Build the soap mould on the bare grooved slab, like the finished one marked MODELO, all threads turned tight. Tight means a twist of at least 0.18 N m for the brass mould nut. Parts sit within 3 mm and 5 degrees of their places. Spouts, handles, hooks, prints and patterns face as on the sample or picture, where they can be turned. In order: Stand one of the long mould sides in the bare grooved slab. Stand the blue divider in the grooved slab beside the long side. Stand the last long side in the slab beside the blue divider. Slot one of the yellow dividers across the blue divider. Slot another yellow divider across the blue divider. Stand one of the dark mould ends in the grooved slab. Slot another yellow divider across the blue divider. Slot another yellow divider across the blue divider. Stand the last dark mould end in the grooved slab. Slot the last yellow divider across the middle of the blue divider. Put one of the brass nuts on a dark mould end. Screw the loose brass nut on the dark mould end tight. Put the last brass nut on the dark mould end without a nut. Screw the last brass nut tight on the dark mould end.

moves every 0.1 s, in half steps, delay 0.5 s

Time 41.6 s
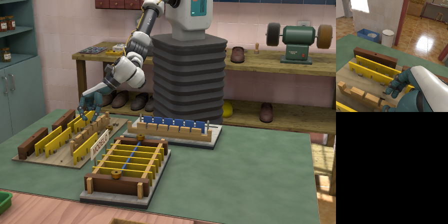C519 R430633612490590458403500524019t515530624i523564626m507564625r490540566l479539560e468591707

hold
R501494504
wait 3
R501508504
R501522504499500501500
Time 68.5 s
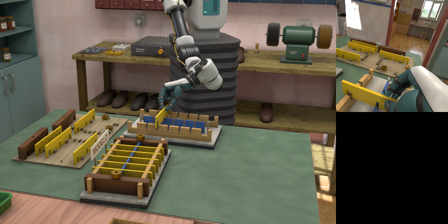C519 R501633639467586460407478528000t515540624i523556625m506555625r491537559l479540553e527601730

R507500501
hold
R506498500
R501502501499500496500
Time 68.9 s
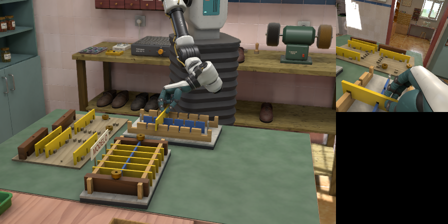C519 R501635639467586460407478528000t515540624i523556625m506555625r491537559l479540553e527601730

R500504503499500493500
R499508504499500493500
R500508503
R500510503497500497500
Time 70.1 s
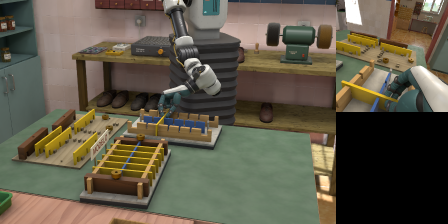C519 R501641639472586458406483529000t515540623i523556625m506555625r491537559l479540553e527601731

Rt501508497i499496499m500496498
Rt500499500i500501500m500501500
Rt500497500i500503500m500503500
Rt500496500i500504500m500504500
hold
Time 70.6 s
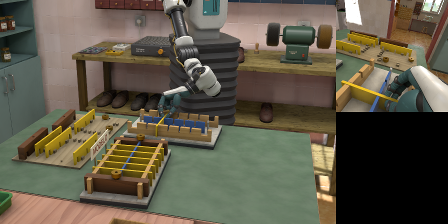C519 R501641639472586458406483529000t515540623i523556625m506555625r491537559l479540553e527601731

Ri500501500r500500501l500500501
Rt500498500m500501500r500500502l500499504
Rm500501500r500502505
Rt500498501r500501504l500499504
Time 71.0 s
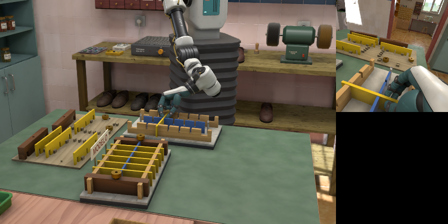C519 R501641639472586458406483529004t515538624i523558625m506557625r491537559l479540553e526601731

Ri501500500l500500503
Rr500501501
Rr499501501
R501494504l500500501
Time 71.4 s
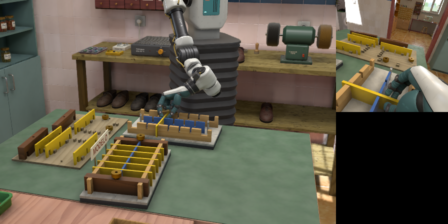C519 R501641639472586458406483529010t515535624i523560625m506560625r491537560l479540554e527601731

R501480504i500501500r500501501
R500464503r500501501
R479454504501500499500r500501501
R450456510500500497500
R421468516500498494500
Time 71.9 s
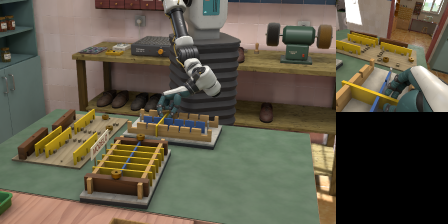C519 R501641639472586458406483529012t515533625i524560625m506561625r491539564l479539559e527601731

R399482521500498494500
R388488520500500494500
R388492520499500493500
R391494521499500493500
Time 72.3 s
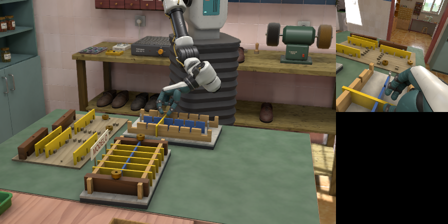C519 R499636640472587458406483529012t515533625i524561625m506561625r490540565l478539560e526602731

R391496521500498494500
R390494522500498494500
R390496522501500493500
R390498522501500493500
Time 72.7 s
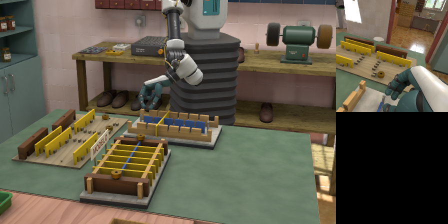C519 R480632643476588458405487528013t515533625i524561625m506561625r490540566l478539560e511606735

R391500521500500494500
R391502521500500494500
R398506519500500494500
R421508516500500494500
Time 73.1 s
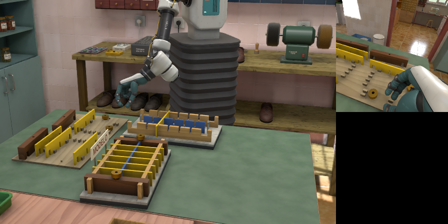C519 R456632647481589458404492527013t515533625i524561625m506561625r490540566l478539560e490606740

R448508512
R473504507
R491500503
hold
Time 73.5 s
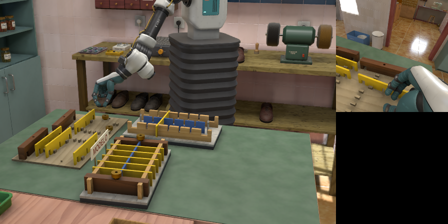C519 R433633652486590458404497527013t515533625i524561625m506561625r490540566l478539560e469600746

hold
R503508500500498500500
R503522500
R501530501
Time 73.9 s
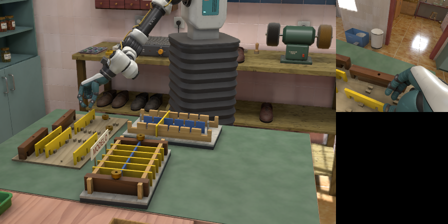C519 R420635654488590458404500526013t515533625i524561625m506561625r490540566l478539560e459595749

R503528503
R501524501
R503520500
R503516500
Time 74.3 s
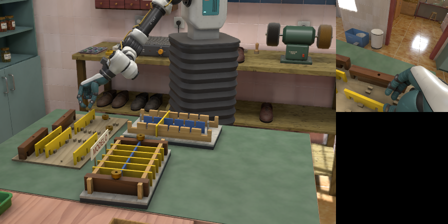C519 R420636654488590458403500526013t515533625i524561625m506561625r490540566l478539560e460595749

R501512501
hold
R503500503
hold
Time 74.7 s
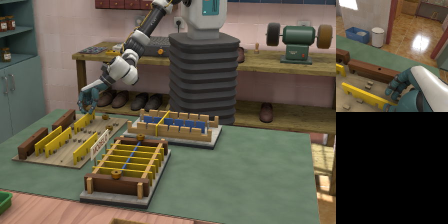C519 R420642654489590458403500526013t515533625i524561625m506561625r490540566l478539560e462597749

hold
Rt500506500i500496500m500495500
hold
Rt500506500i500496500
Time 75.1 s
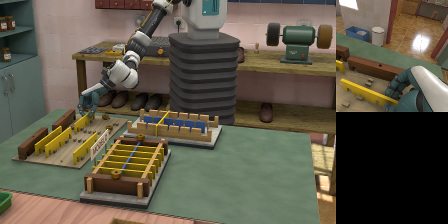C519 R420645654489590458403500526013t515533625i524561625m506561625r490540566l478539560e464598748

Rt500506500i500495500m500495500
Rt500501499m501500500
Rt501504499i499500500m500499499
Rt502514495i498497498m500495497r500500499l500500499
Rt503523491i498493496m499490495r500500497l501500497
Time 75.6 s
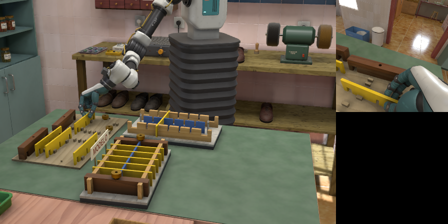C519 R421645654489590458403500526005t515537625i524558625m506557625r490540566l478539560e464598748

Rt503527488i498488495m499487494
Rr500500497
Rr500500497l501500498
Rl501500498
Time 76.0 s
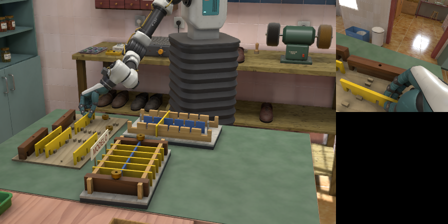C519 R421645654489590458403500526003t515538625i524556626m506556625r490540566l478539560e464598748

Rm499488493r500500497l500500498
Rr500498497l500500498
Rr500498498
hold
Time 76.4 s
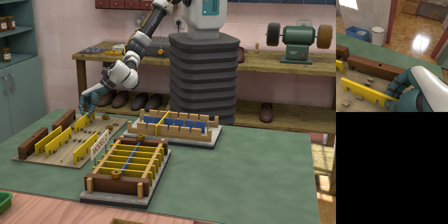C519 R421646654489590458403500526000t515541624i524556625m506556625r490540562l479539557e464598748

hold
Rm499488494
hold
hold
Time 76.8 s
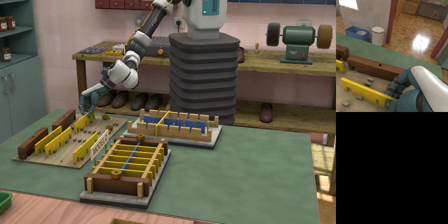C519 R421645654489590458403500526000t515541624i524556625m506556625r490539559l479539554e464598748

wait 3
R501478501
R504460501
R518446499
R538444496
R568450489
R592460485500502503500
R603470485
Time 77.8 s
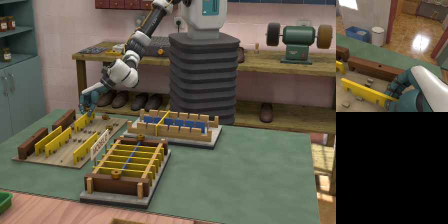C519 R421643654489590458403500526000t515541624i524556625m506556625r490538559l479539554e464598748

R608476484
R605478484
R606480485500500503500
R605480487
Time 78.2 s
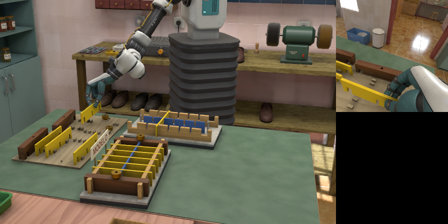C519 R430633653488590458403500526000t515541624i524556625m506556625r490538559l479539554e464598748

R606482485500502503500
R603482485
R606484485
R602490487501500501500
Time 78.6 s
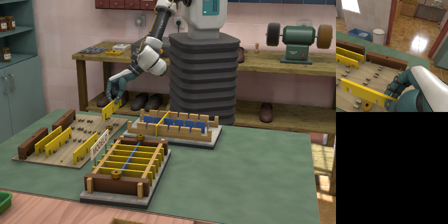C519 R452629649487590458404498527000t515541624i524556625m506556625r490538559l479539554e481604742

R592496488
R564506493
R533514499499500501500
R510512501
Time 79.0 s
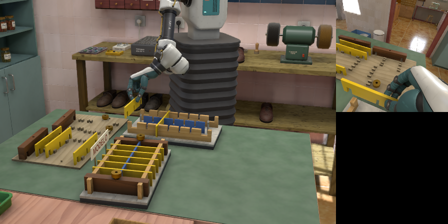C519 R474625645485590458404496528000t515541624i524556625m506556625r490538559l479539554e501606736

hold
hold
hold
R503496503
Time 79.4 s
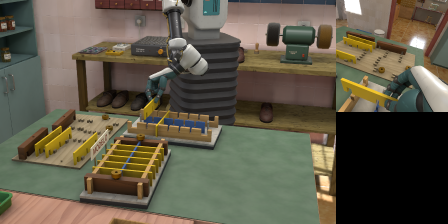C519 R490626642484590459404495528000t515541624i524556625m506556625r490538559l479539554e516604733

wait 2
R501496504
hold
R503496503
hold
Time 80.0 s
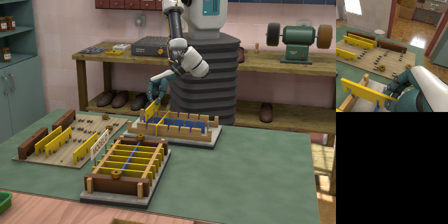C519 R491628642483590459404495528000t515541624i524556625m506556625r490538559l479539554e518604733

hold
R501500501500500503500
R501504501501500507500
R503508503501502510500
R503508503
R500508503
R500508503
R500508503
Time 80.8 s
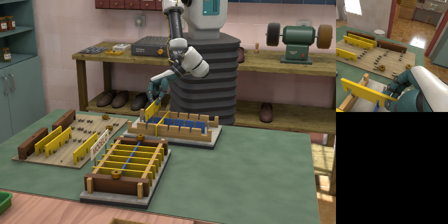C519 R491628642483589459404494528000t515541624i524556625m506556625r490538559l479539554e518604733

R501508504
R501508504
R501508501
R501508501
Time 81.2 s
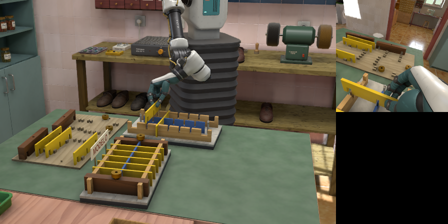C519 R491630642479589460405490529000t515541624i524556625m506556625r490538559l479539554e519604733

R501508501
R500508503
R500508503
R503506503
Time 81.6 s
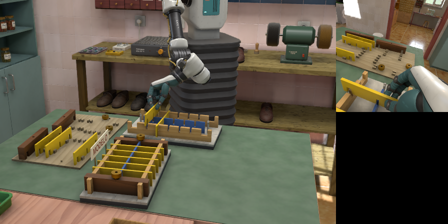C519 R491633643479589460405490529000t515541624i524556625m506556625r490538559l479539554e519605734

R504504501
R506500500
R506498500
hold
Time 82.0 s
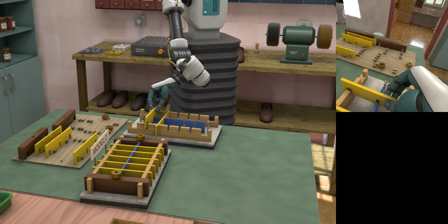C519 R491635642479589460405490529000t515541624i524556625m506556625r490538559l479539554e519605734

R503502503500498497500
R500506503499498493500
R499510504499500493500
R500512503499500496500
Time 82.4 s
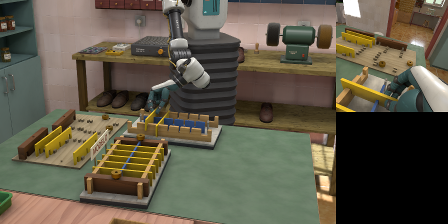C519 R491637642478589460405490529000t515541624i524556625m506556625r490538559l479539554e519605734

R500508503499500496500
R500508503
R501508501
R503508503
